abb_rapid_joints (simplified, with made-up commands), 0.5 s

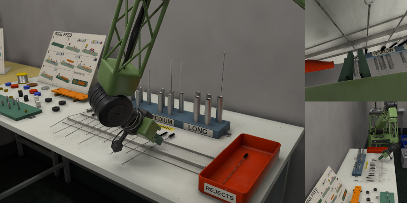R joints -7 46 112 -53 57 -24, 755 -78 804, -18 -69 -70, 97 -25 0, 14. Torso joints 562. Base. Camera 401 610 1206, 45 -83 -33, -88 -47 -1
MoveAbsJ [-6.9,46.4,112.1,-53.2,56.5,-24.2], v10, fine, tool0;
g_MoveTo 14.0;
Set_torso [561.5];
Set_base [0.0,0.0,0.0];

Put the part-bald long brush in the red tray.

MoveAbsJ [-6.8,47.5,111.9,-53.2,56.2,-23.3], v30, fine, tool0;
g_MoveTo 0.0;
Set_base [0.1,0.0,0.0];
